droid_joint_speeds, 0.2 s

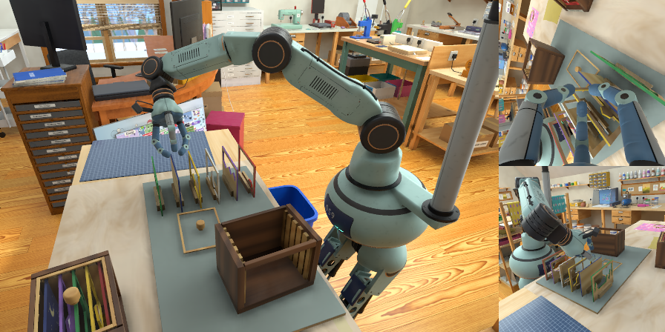R joints 31 46 58 45 99 54, 547 -141 1088, 1 76 -65, -1 -65 -76, 26, tips 0 -21 147, 18 11 147, -18 10 147. Torso joints 289. Base. Camera 635 644 1501, -32 -80 -52, -93 36 2

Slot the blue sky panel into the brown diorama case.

[-0.03, 0.08, 0.04, 0.00, -0.10, -0.07, 0.82, 0.000, 0.000, 0.000, 0.000, 0.000, 0.000, 0.000, 0.000, 0.000, 0.000, 0.000, 0.000, 0.00]
